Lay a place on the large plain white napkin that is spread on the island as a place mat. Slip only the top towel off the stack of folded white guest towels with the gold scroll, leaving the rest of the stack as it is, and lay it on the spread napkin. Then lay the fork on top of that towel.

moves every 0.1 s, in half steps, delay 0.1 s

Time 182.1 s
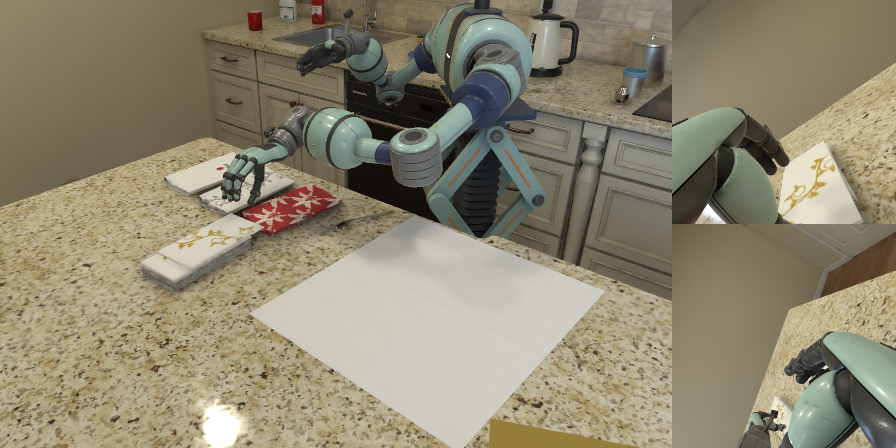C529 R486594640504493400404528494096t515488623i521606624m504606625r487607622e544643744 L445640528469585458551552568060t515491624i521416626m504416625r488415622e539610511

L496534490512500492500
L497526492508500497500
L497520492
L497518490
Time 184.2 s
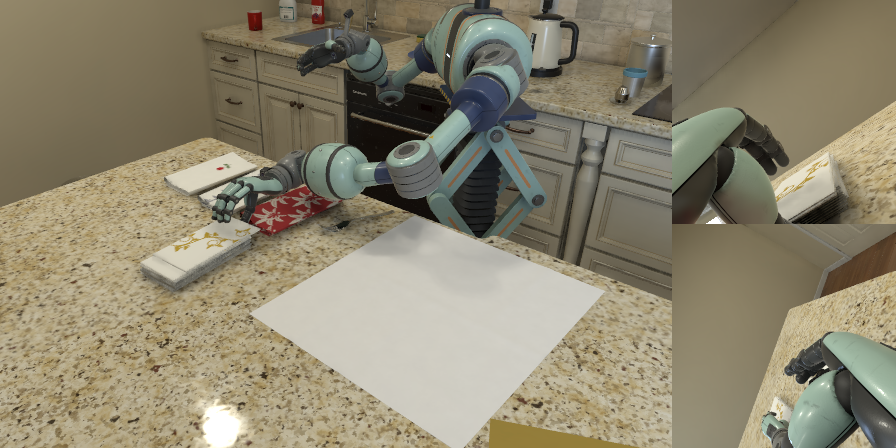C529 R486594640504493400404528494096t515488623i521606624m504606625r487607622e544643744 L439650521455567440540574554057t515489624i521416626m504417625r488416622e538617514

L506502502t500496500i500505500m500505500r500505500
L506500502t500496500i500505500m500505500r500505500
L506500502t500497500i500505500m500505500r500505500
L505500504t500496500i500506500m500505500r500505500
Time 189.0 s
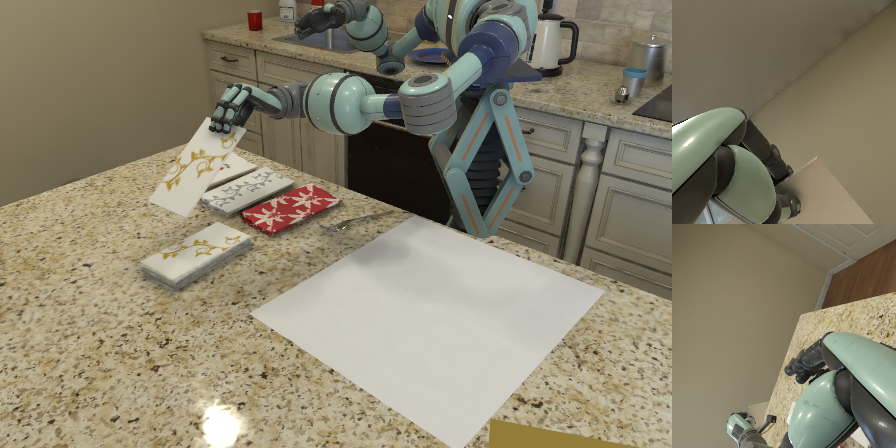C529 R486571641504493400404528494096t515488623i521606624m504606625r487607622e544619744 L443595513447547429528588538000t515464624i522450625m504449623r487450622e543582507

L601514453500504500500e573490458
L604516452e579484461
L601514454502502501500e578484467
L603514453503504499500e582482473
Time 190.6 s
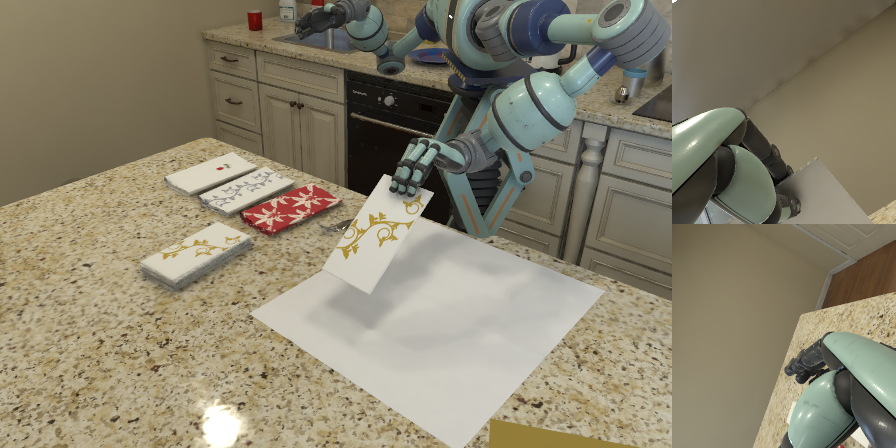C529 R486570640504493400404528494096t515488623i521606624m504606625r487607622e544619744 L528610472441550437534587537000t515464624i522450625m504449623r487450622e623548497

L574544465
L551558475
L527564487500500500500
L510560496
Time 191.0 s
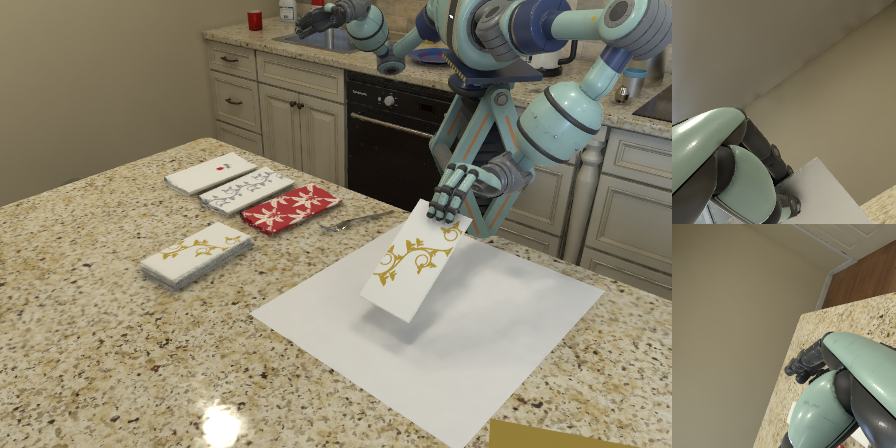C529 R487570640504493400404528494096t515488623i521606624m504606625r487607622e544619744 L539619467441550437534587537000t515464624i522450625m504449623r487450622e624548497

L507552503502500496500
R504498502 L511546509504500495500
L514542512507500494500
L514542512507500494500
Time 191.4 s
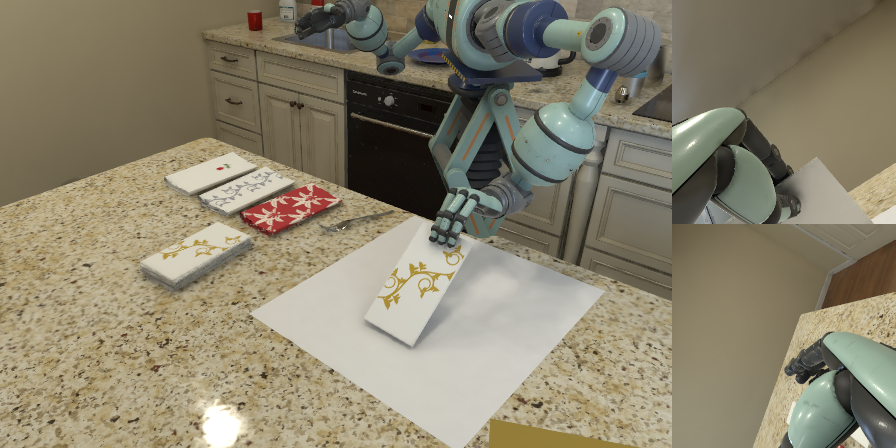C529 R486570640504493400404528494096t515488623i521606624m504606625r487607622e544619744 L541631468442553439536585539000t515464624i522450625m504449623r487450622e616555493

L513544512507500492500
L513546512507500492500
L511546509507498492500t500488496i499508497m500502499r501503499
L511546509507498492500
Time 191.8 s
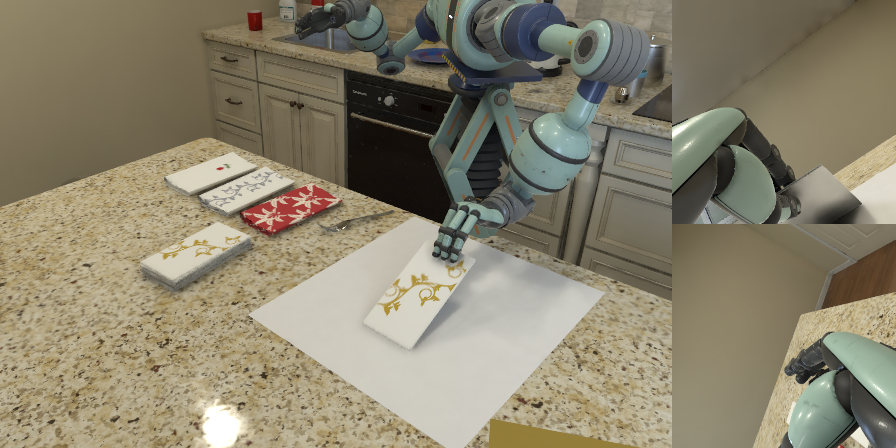C529 R486570640504493400404528494096t515488623i521606624m504606625r487607622e544619744 L543640470444558441540581542000t515464624i522450625m504449623r488450621e612558492

L510544508507500494500
L509540506507500494500
L506534502
L504526502503500497500
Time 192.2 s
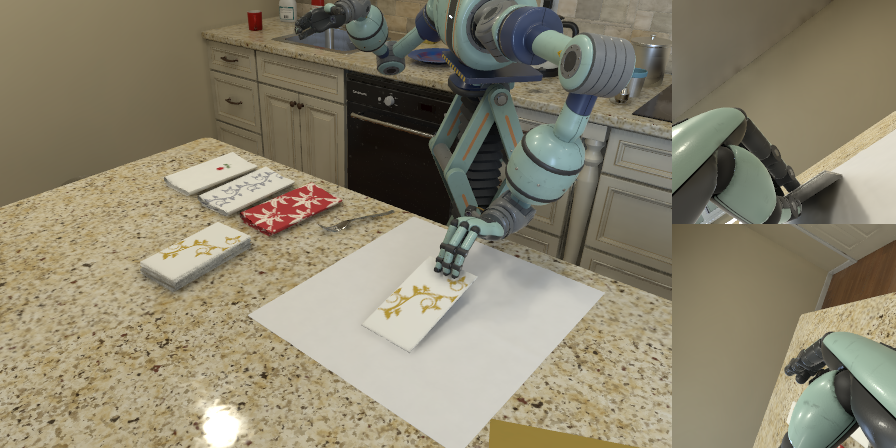C529 R486570641504493400404528494096t515488623i521606624m504606625r487607622e544619744 L545649472447563443543578546002t515467624i522450626m504449623r488451621e606563491

L504516502i498508497m500501500r500501499
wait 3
Lt501492498i500504499m500501500r500501500
Lt501500500i501500500m500501500r500501500
Lt500501500i500499500m500499500r500499500
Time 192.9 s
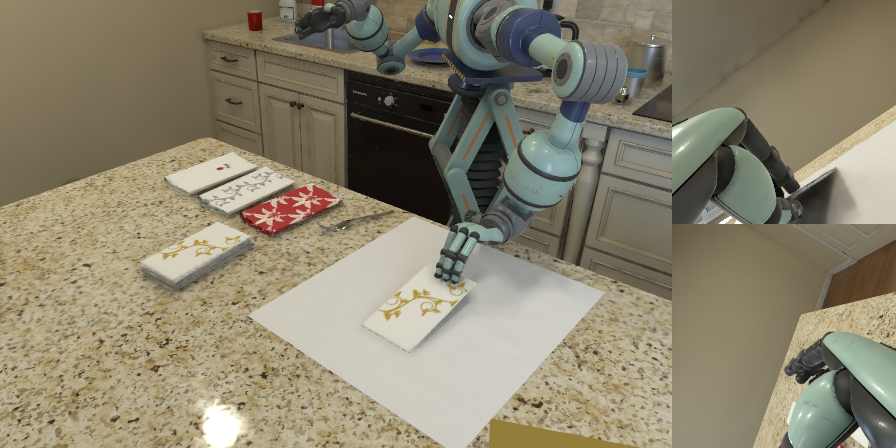C529 R486570641504493400404528494096t515488623i521606624m504606625r487607622e544619744 L545651472447563444543578546004t515468625i521449626m504448624r488450621e605565490

hold
Lt500499500i500498501m500498500r500498500
Lt500499499m500498500r500498500
Lt500502499i500491501m500494500r500494500
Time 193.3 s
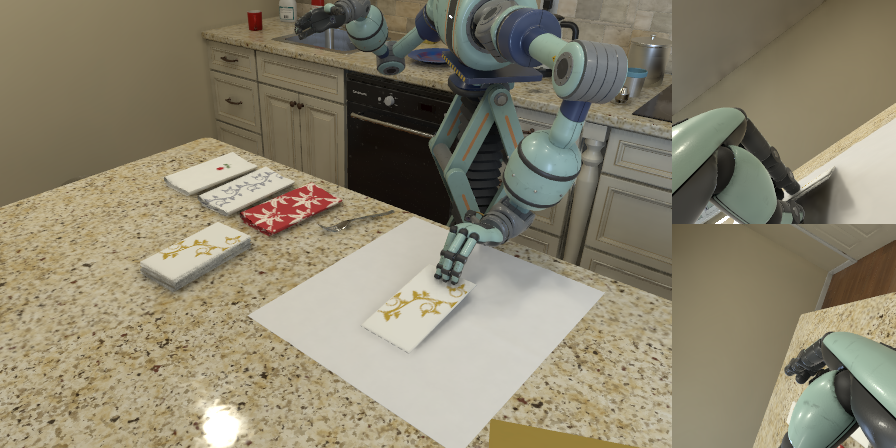C529 R486570640504493400404528494096t515488623i521606624m504606625r487607622e544619744 L545651472447564444544577546008t515471625i521449626m504447624r488450621e605565490

Lt500507499i500486498m500490501r500492499
Lt500509499i499483498m500487501r500489500
Lt500505500i500489499m500491501r500491500
Lt500501500i500496500m500495501r500490501
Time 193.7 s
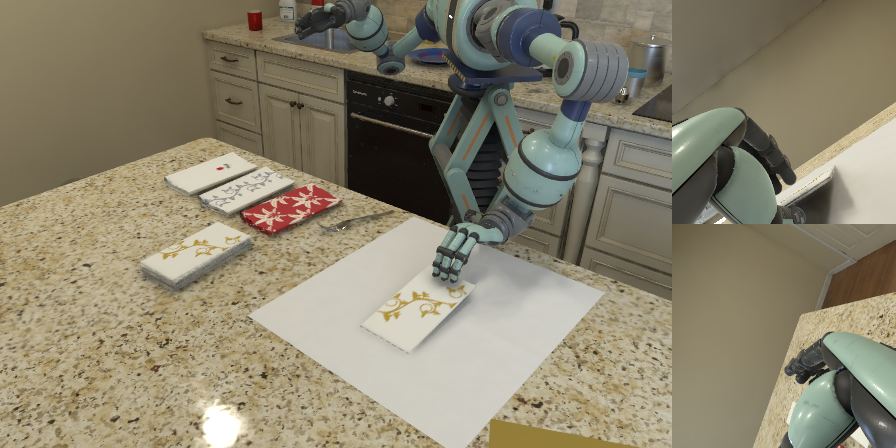C529 R486570640504493400404528494096t515488623i521606624m504606625r487607622e544619744 L545651472447564444544577547025t515476624i521435625m504437624r488441621e605565490

Lt500498501
L507500503t500497500
L513500510t500497500m500499500
L520498519
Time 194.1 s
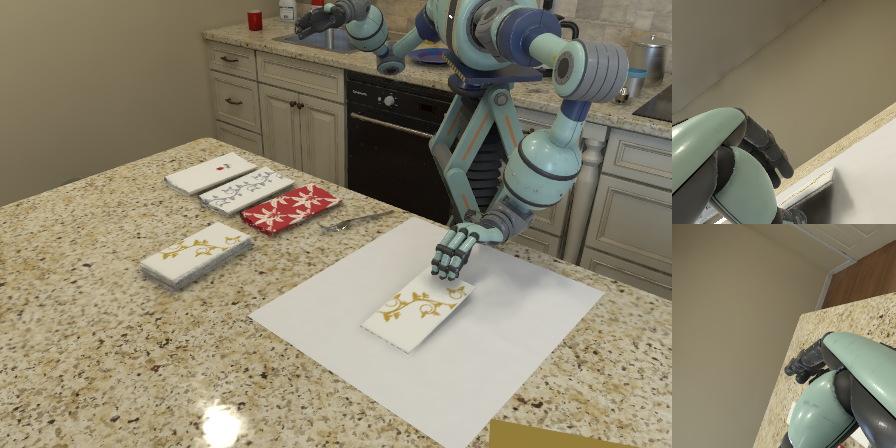C529 R486570640504493400404528494096t515488623i521606624m504606625r487607622e544619744 L545651472447564444544577547030t515477624i521431625m504432625r488431621e605565490

L527498528
L533490535
L537478537
L530460527503500499500
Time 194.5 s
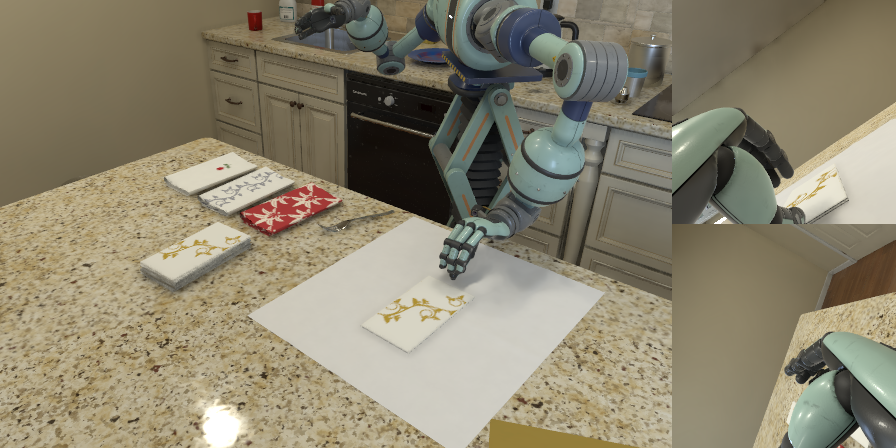C529 R486570640504493400404528494096t515488623i521606624m504606625r487607622e544619744 L551650478447564444544577547028t515475624i521431625m504431625r488431622e606563491

L514440512506500496500
L503428499507500494500e569428526
L495426491507500492500
L492430488507502492500
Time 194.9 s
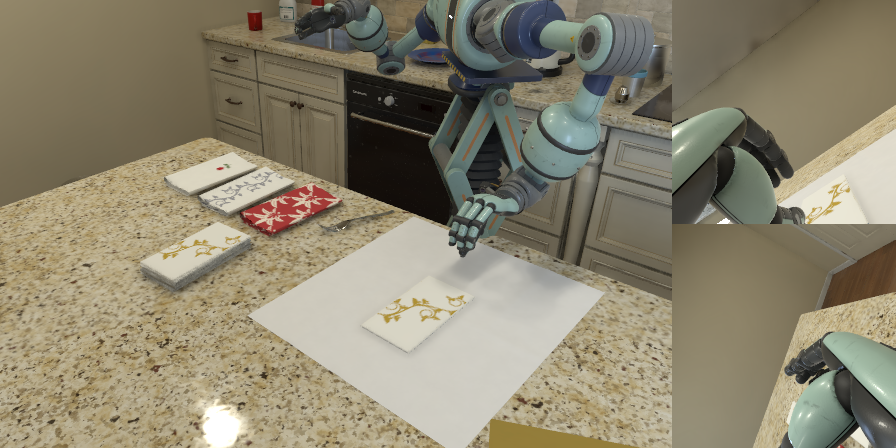C529 R486570640504493400404528494096t515488623i521606624m504606625r487607622e544619744 L553639481450567446546574549028t515475624i521431625m504431625r488431622e616553494

L491436485507502494500
L494454489
L498478495
L503494499500500500500
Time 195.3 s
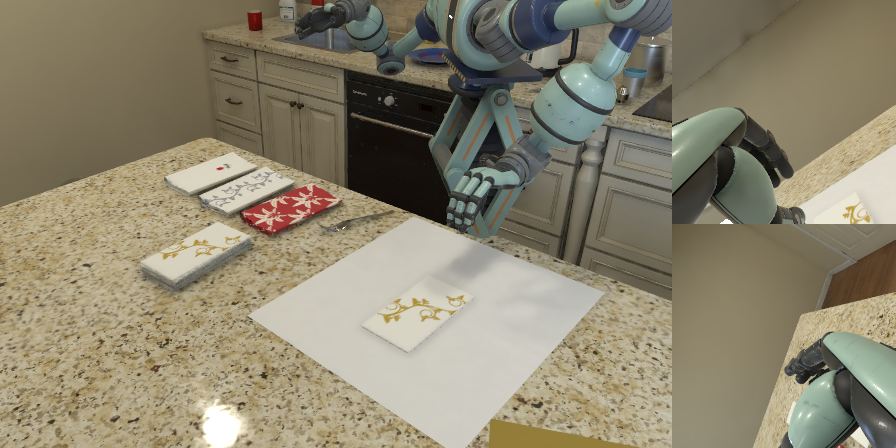C529 R486570641504493400404528494096t515488623i521606624m504606625r487607622e544619744 L551626478452572449549570552028t515475624i521431625m504431625r488431622e627538502

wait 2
L503500499
hold
L503502499
L503502497
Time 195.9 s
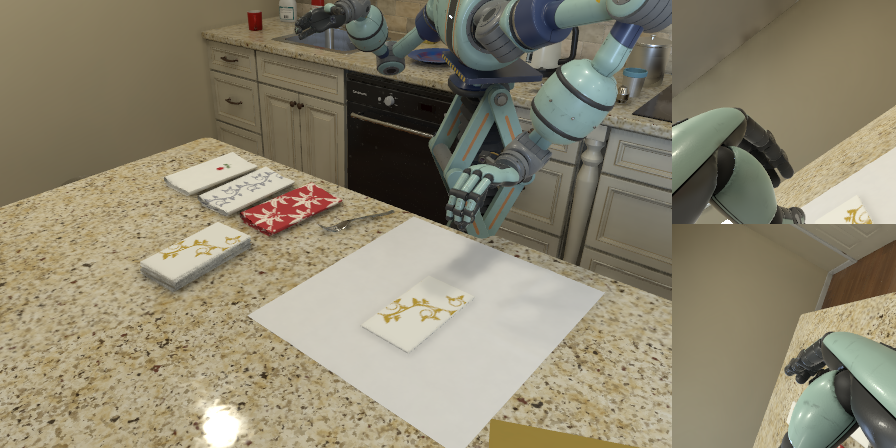C529 R486570640504493400404528494096t515488623i521606624m504606625r487607622e544619744 L551626478452572449550569552028t515475624i521431625m504431625r488431622e627538502

hold
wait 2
Lt500501500i500499501m500501500
Lt500509502i499489503m500508496r500505498
Lt500522502i497478502m501521478r501521485
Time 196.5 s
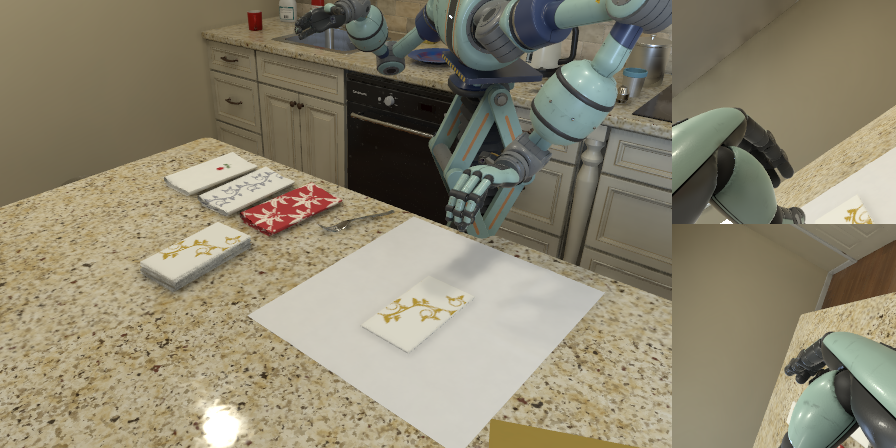C529 R486570640504493400404528494096t515488623i521606624m504606625r487607622e544619744 L551626478452572449550569552029t515475624i521430626m504432625r488431621e627538502

Lt500529500i495469498m502523461r502527467
Lt500528497i495475496m503512460r502522454
Lm502504475r501507462
Lm500500488r500500480
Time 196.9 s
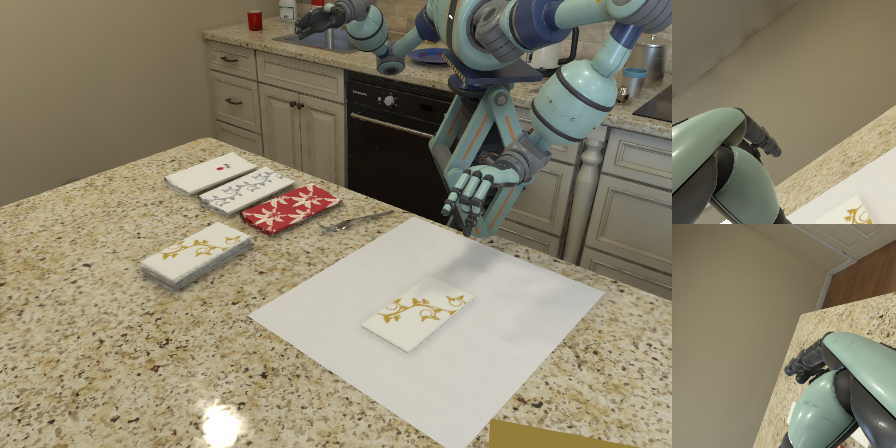C529 R486570640504493400404528494096t515488623i521606624m504606625r487607622e544619744 L551626478452572449550569552066t515507624i516397625m506455582r490461579e627538502

Lm500501495r500499493
hold
L491500505502504496500t500497501i500503501
L473502513504510491500t500494501i500506501
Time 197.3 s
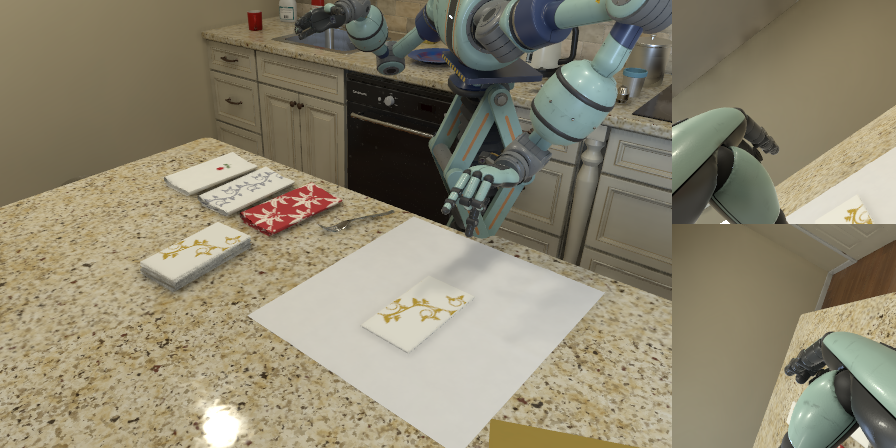C529 R486570640504493400404528494096t515488623i521606624m504606625r487607622e544619744 L550626478453573450551569552071t515511623i515395624m506456575r490460567e627538502

L456504517507514483500t500491501i500509501
L447506519507520477500t500490500i500510500
L446506521505524472500t500490500i500510500
L450504521503526471500t500489500i500510500
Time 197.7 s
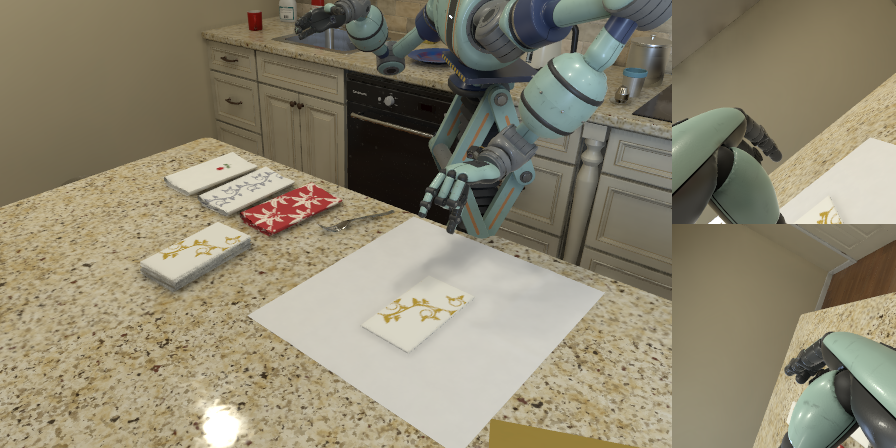C529 R486570640504493400404528494096t515488623i521606624m504606625r487607622e544619744 L541628482457580458565559548054t515501624i515407625m506456575r490460567e625537501

L456504519502526473500t500489500i500510500
L459502516500526474500t500489500i500511500
L461504517497526475500t500489500i500511500
L463504517496526477500t500490500i500511500
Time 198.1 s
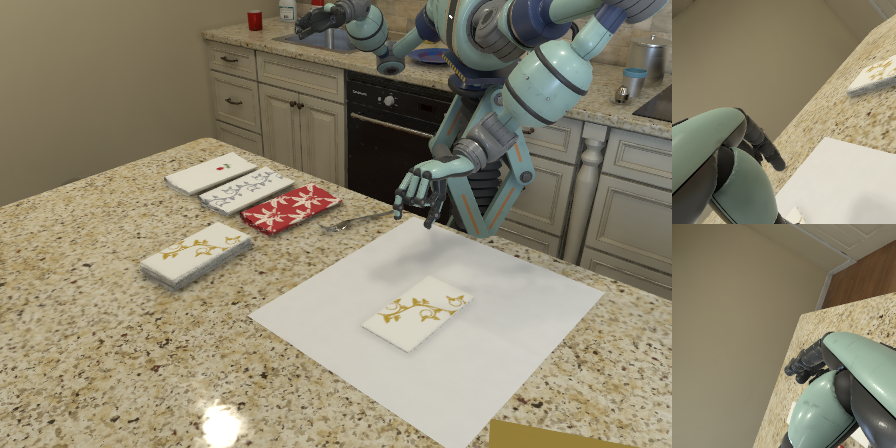C529 R486570640504493400404528494096t515488623i521606624m504606625r487607622e544619744 L531629487467588466583544534034t515487624i515420625m506456575r490460567e621533501

L465504518495528476500t500491500i500511500
L466504519492528477500t500491500i500504500
L468504521489528480500t500498500i500504500
L471506523488530482500t500497500
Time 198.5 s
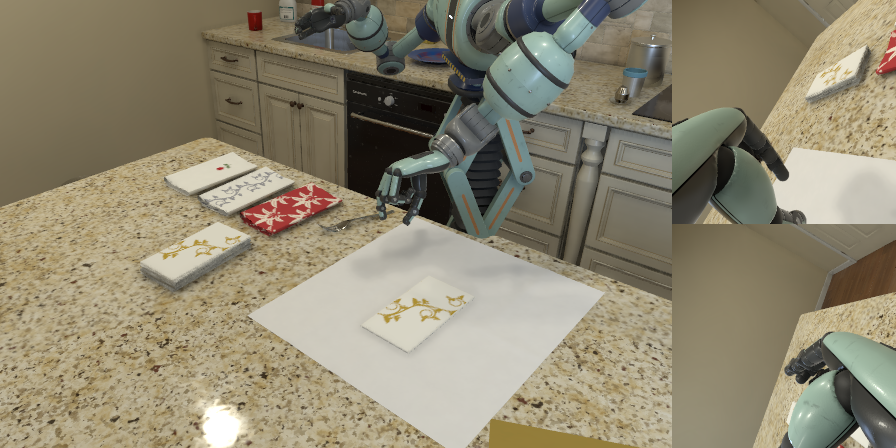C529 R486570640504493400404528494096t515488623i521606624m504606625r487607622e544619744 L523630491476591467594530514018t515476624i515430625m506456574r490460567e615531500

L474506526485530483500t500498499i500504499r500500499
L476506527485530483500t501490498i501510498m500500497r500500497
L478506528486530486500t500499500i499500500m499500500r500499500
L478506528483532489500t500496500i500503500m500500499r500499500
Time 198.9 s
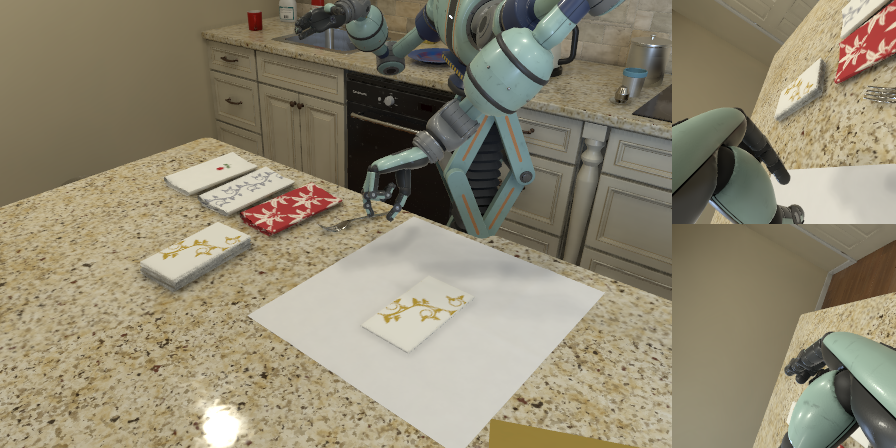C529 R486570640504493400404528494096t515488623i521606624m504606625r487607622e544619744 L517632496480590462598518491009t515471623i516437624m506456573r490460565e606530499

L481508531481532492500t499503501i499495501m500500502r500500501
L485508533483532493500
L486508533483532495500m500500501
L488508534484534498500e454516490
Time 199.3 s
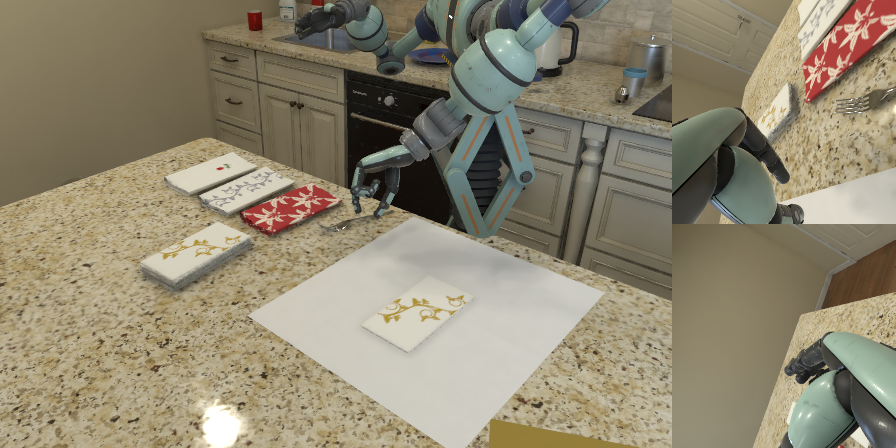C529 R486570640504493400404528494096t515488623i521606624m504606625r487607622e544619744 L512634503476586456594509467013t515473624i515433625m506457574r490460566e600530497

L491508537483534500500t500501500e460520488
L493508538484534502500e466526488
L495508539483534504500e473530487
L497510540485534505500e473536487
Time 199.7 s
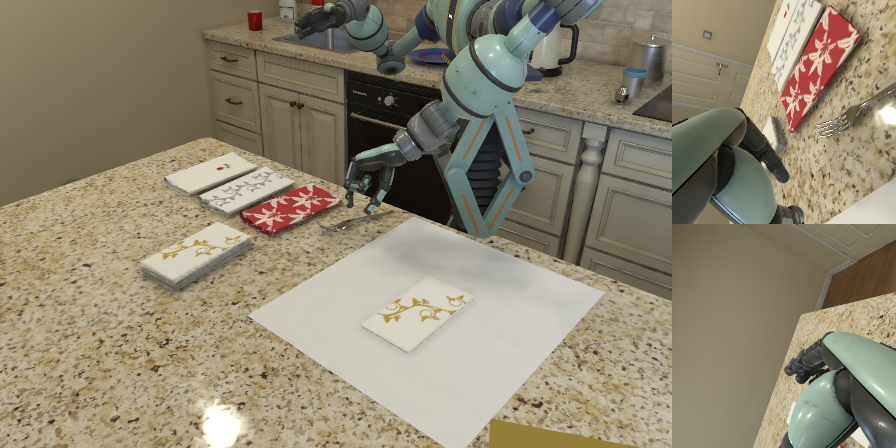C529 R486570640504493400404528494096t515488623i521606624m504606625r487607622e544619744 L508635511464581453583504444014t515473624i515433625m506456574r490460566e595532496

L495510543487534506500
L497512544486534507500
L496514548487534510500
L495512550487532510500
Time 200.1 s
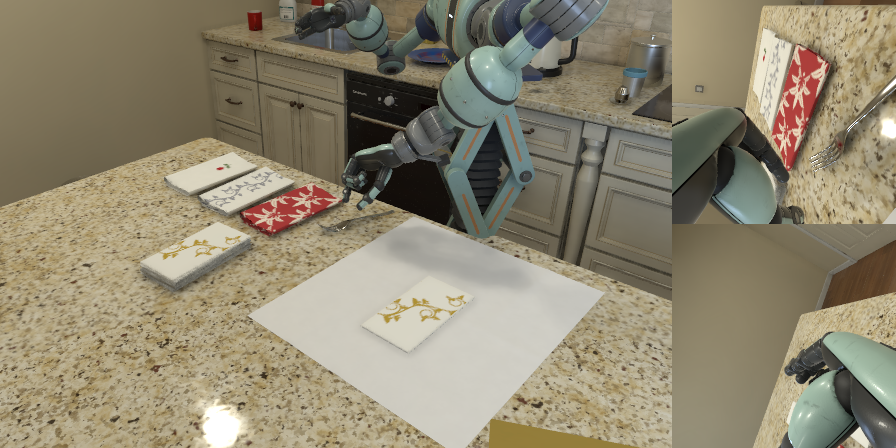C529 R486570640504493400404528494096t515488623i521606624m504606625r487607622e544619744 L505638521449574456567501425014t515474624i515433625m506456574r490460566e593538494

L495512550490530509500
L496510546493524508500
L500508532496516505500
L503502514
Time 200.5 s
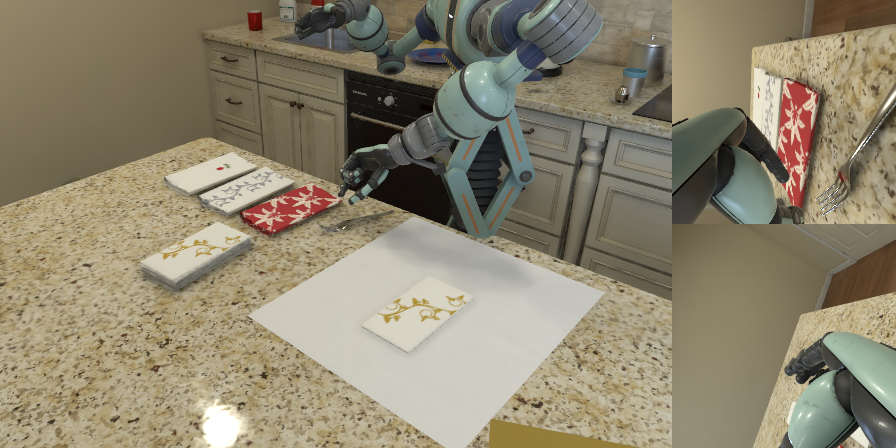C529 R486570640504493400404528494096t515488623i521606624m504606625r487607622e544619744 L502640532437567462551499414014t515474624i515433625m506456574r490460566e591546491

hold
hold
hold
L515518500
L522538505
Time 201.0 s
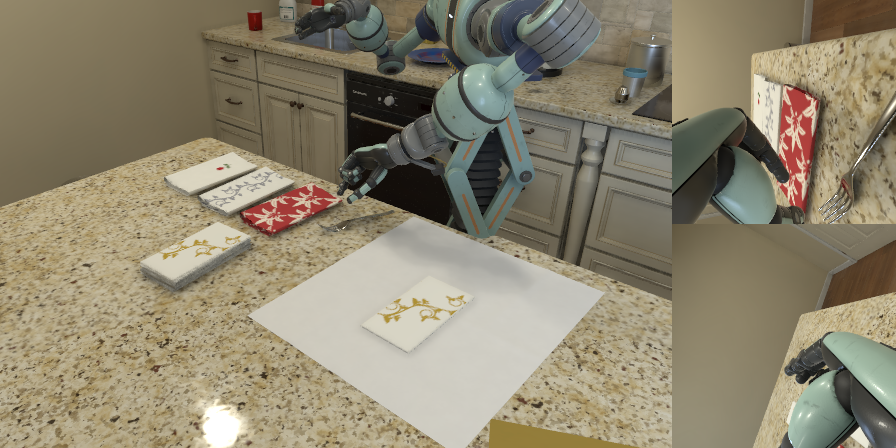C529 R486570640504493400404528494096t515488623i521606624m504606625r487607622e544619744 L502640533436567463550499413014t515474624i515433625m506456574r490460566e591548491

L527554507
L526556504
L523552503
L517544500
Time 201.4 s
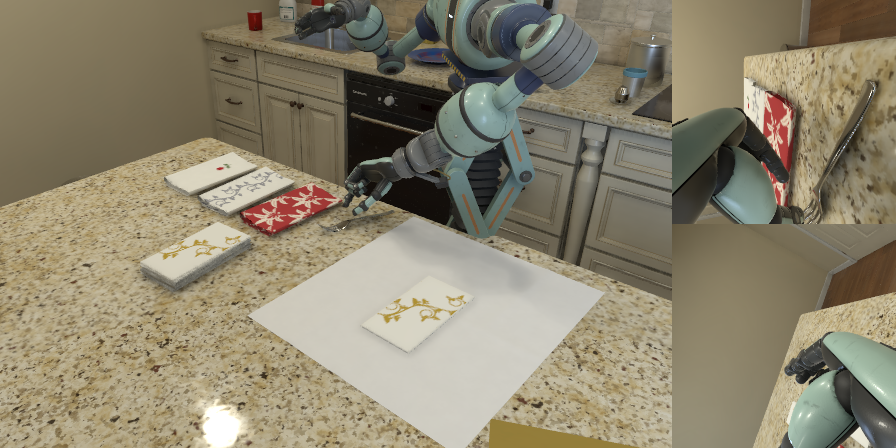C529 R486570640504493400404528494096t515488623i521606624m504606625r487607622e544619744 L505650535436567463550500413014t515474624i515433625m506456574r490460566e591558490

L513532499
L510522497
L508512497
hold
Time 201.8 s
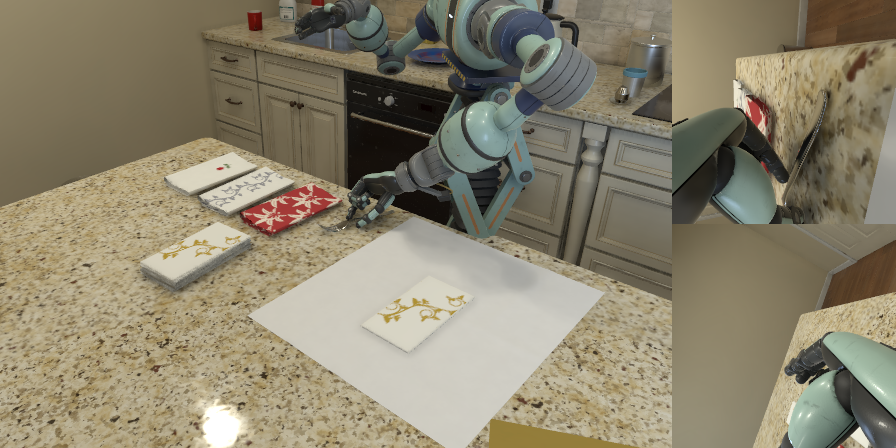C529 R486570640504493400404528494096t515488623i521606624m504606625r487607622e544619744 L507657536435567463549500413014t514474624i515433625m506456574r490460566e592565489

Lt501500500
Li500499501
Lt501498500
L509504493t501495500i500503500
L507502492i501504500
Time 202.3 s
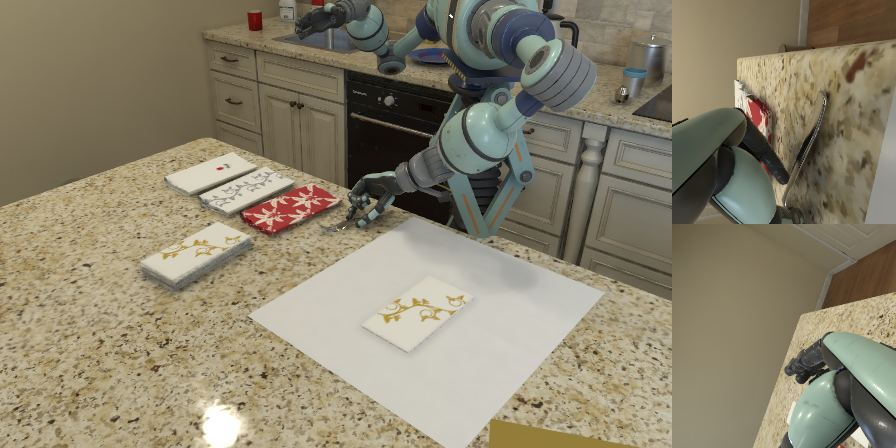C529 R486570641504493400404528494096t515488623i521606624m504606625r487607622e544619744 L507657536435566463550500413012t514473624i515434625m506457574r490460566e592566489

Lt501495500i501505500
Lt501496500i501505500
Lt501496500i501506500
Lt500496500i501507500
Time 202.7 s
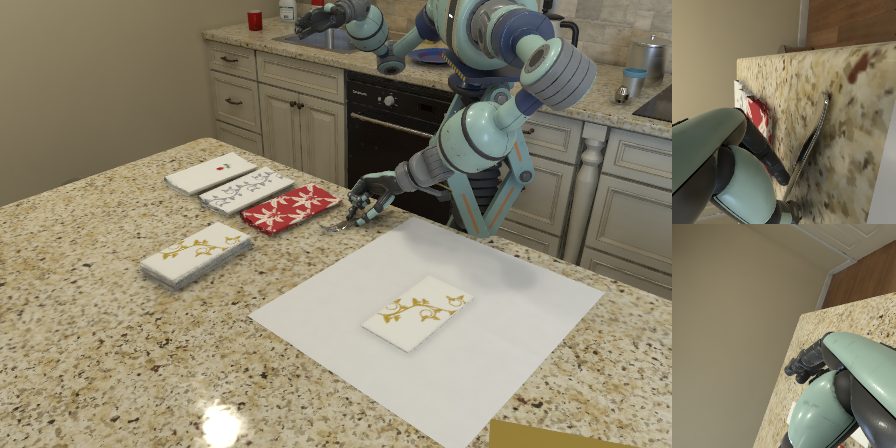C529 R486570641504493400404528494096t515488623i521606624m504606625r487607622e544619744 L507657536435567463549500413007t515468624i515436626m506457574r490460566e592565489

Lt500496500i501508499
Lt500496500i501510499
Lt500496500i502510499
Lt500496500i502510499
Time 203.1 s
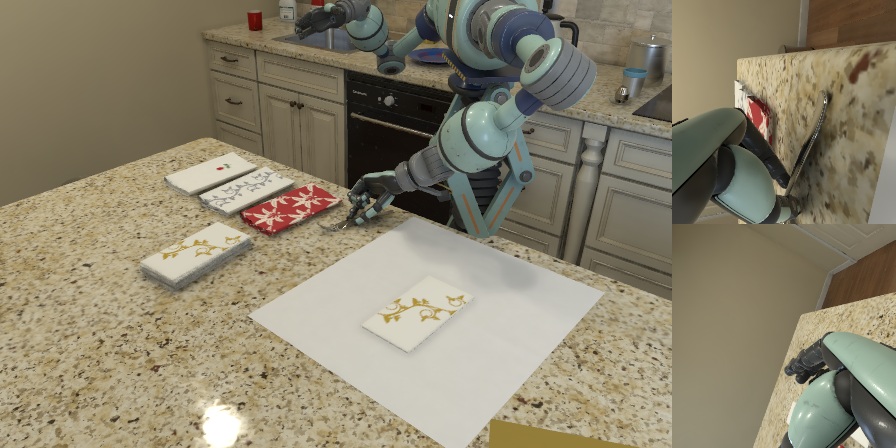C529 R486570641504493400404528494096t515488623i521606624m504606625r487607622e544619744 L507656536435567463549500413001t515464624i515439627m506457574r490460566e592565489

Lt500495500i502510498
L510504491t500495500
L510500491t500497499i502511497
L510494491t501491496i503517495m500500498r500500498
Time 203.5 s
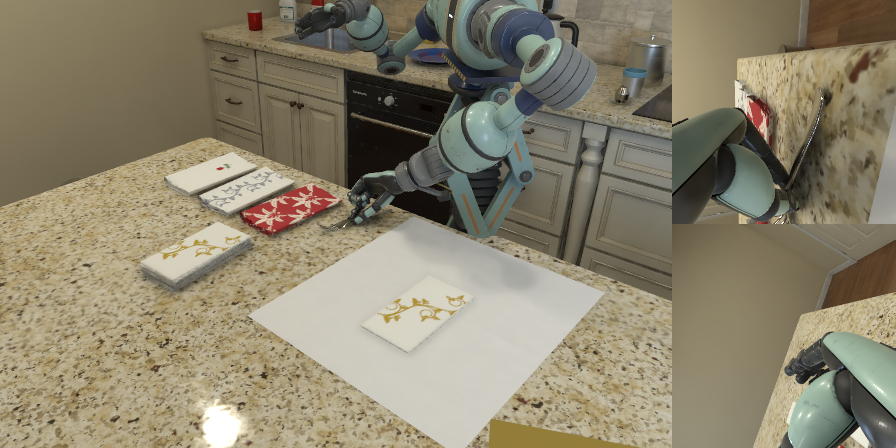C529 R486570641504493400404528494096t515488623i521606624m504606625r487607622e544619744 L507656536435567463549500413000t515460625i516443627m506457574r490460566e592565489

L507486492t502484493i504523492m500500497r500500497
L506478496t502482493i503518493m500500497r500500497
L503468497t501490497i502510496m500500497r500500497
L502462494t501491498i501508497m500500497r500500497
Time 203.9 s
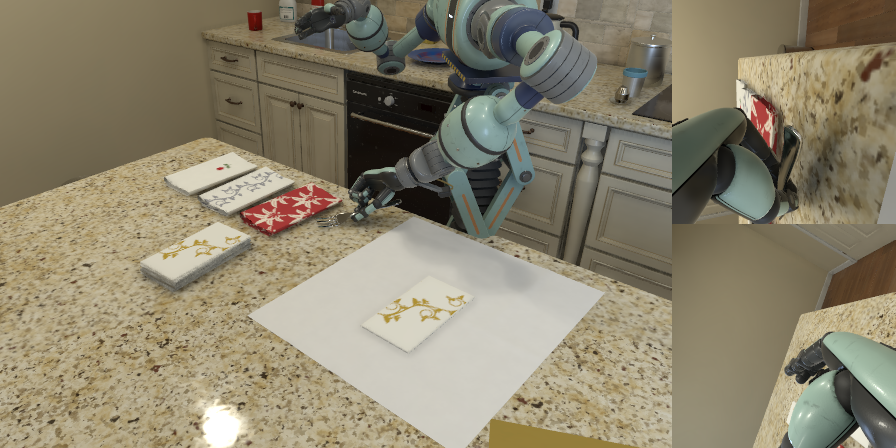C529 R486570640504493400404528494096t515488623i521606624m504606625r487607622e544619744 L507654536436567463550500413000t515459624i518451625m506457571r490460563e592562489

L496454490m500500497
L489452485t501493498m500500497r500499497
L475450477m500500497e490472504
L466450471m500500497r500499497
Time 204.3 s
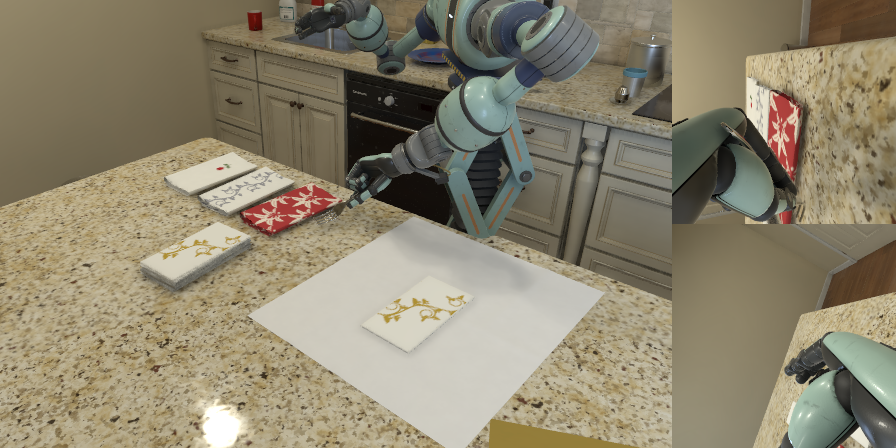C529 R486570640504493400404528494096t515488623i521606624m504606625r487607622e544619744 L504645534436567463550499413000t513458624i517451625m506456567r490459559e591553490

L464456470t503495498i500504498r500499498
L471466475m500499500r500499500
L487480484t504491497i501508497m500499500
Lm500499499
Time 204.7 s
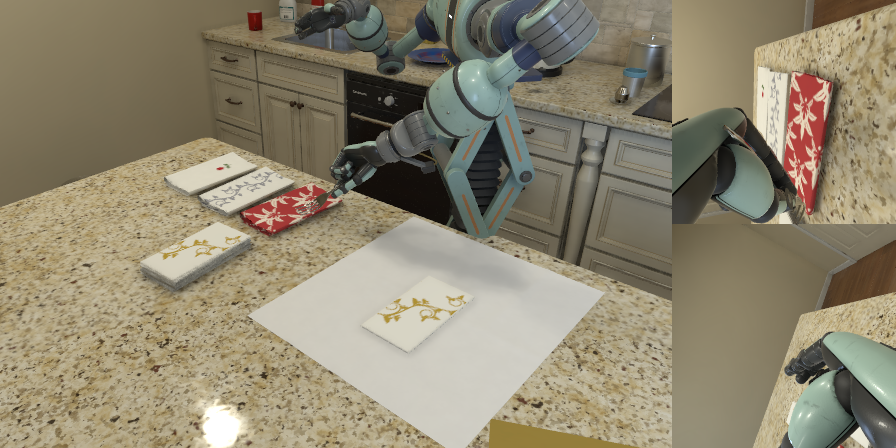C529 R486570640504493400404528494096t515488623i521606624m504606625r487607622e544619744 L496637529436567463550499413000t513458624i517452624m506456565r490458557e590547491

Li501508497r500500499
Lm500500498
L511498494499500502500r500499499
L521496476498496504500i501507498r500499499
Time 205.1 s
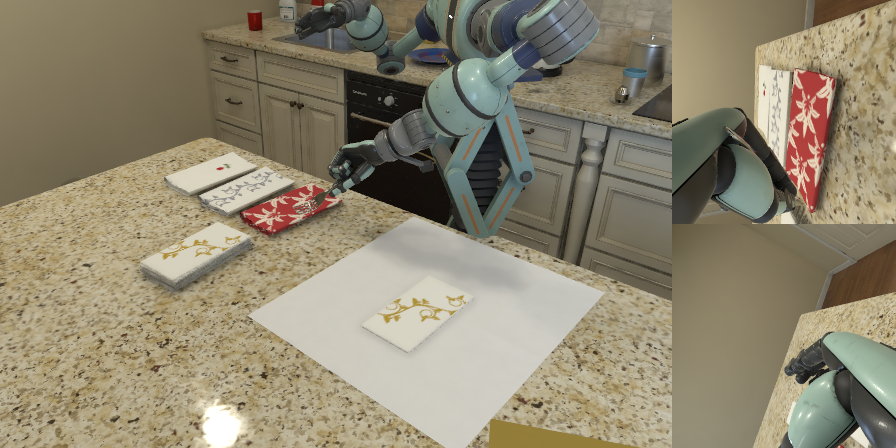C529 R486570640504493400404528494096t515488623i521606624m504606625r487607622e544619744 L495636529436567463550499413000t512459624i517451625m506455564r490458557e590547491

L529492456498494506500
L537488440494490509500i502508497
L541488430492486510500t504491498i501509497
L547488422491482511500i501508497
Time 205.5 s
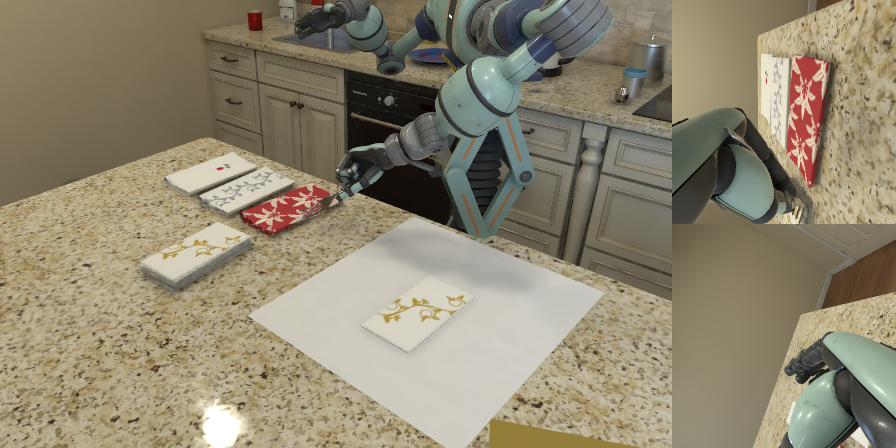C529 R486570640504493400404528494096t515488623i521606624m504606625r487607622e544619744 L501634518435562456556500417000t511460624i518453624m506455563r490457556e597543493

L548486414490480513500t504497500i499498501m500500502r500501502
L550486408491476511500t504498500i499497501m500501505r500502505e512480507
L552484403492472510500m500501507r500502507e505478509
L553486401497472503500t504494499i500502500m500501507r500502506
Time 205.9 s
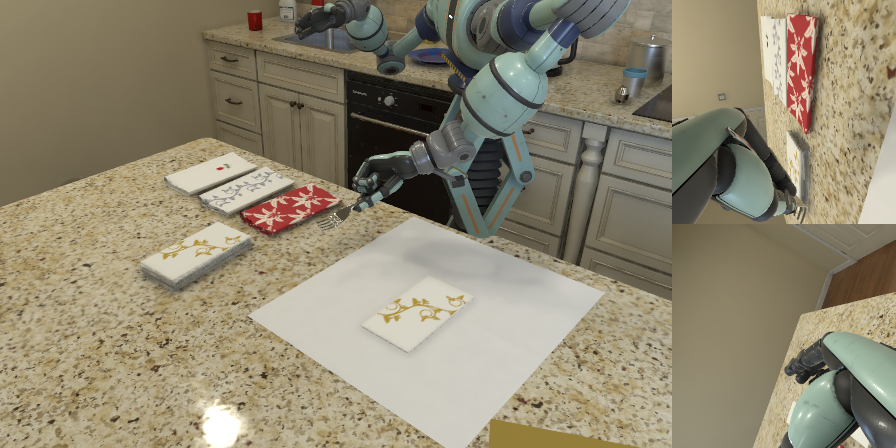C529 R486570640504493400404528494096t515488623i521606624m504606625r487607622e544619744 L509632502438555444567500426000t511460625i517450625m506456567r490458559e602537495

L551486402501472498500t504489497i502512496m500500501r500500501
L550488399507472494500m500500497r500500497
L551494400510472491500m500500497
L551496402513476490500m500500497r500500497
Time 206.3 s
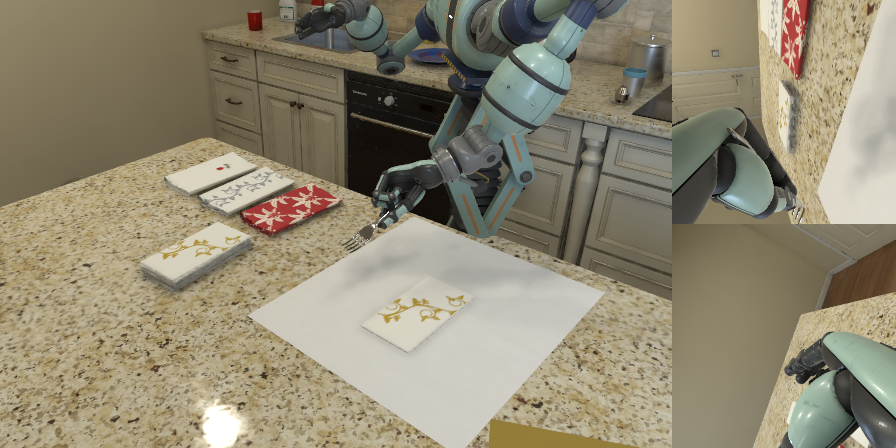C529 R486570640504493400404528494096t515488623i521606624m504606625r487607622e544619744 L519630481451558435580501440000t512458624i517452625m506457568r490459561e606531498

L548496403513478490500m500500497r500499497
L546496408511484494500t503496499i500501500e506510496
L545500417508490497500t504496499m500500501r500500501
L543508427503494497500t504494498i500503499m500500504r500501504
